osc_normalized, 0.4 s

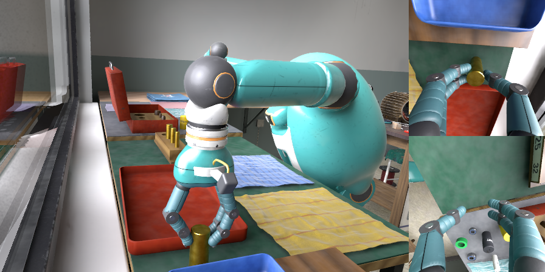R 350 -180 136, 0 0 -100, 100 0 0, 40, tips 0 -29 145, 12 28 147, -12 28 147. L 524 649 80, 1 -1 -100, 98 21 1, 22, tips 0 19 145, 12 -18 146, -12 -21 146. Base. Camera 598 1072 349, -16 -95 -25, -99 15 6

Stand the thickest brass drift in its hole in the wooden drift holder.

[0.000, 0.000, 0.000, 0.000, 0.000, 0.000, 0.37, 0.000, 0.000, 0.000, 0.000, 0.000, 0.000, 0.000, 0.000, 0.000, -0.003, -0.004, 0.339, 0.000, 0.000, 0.000, 0.90, 0.000, -0.036, -0.026, 0.000, 0.033, -0.014, 0.000, 0.029, -0.010, 0.000, 0.000, 0.000]
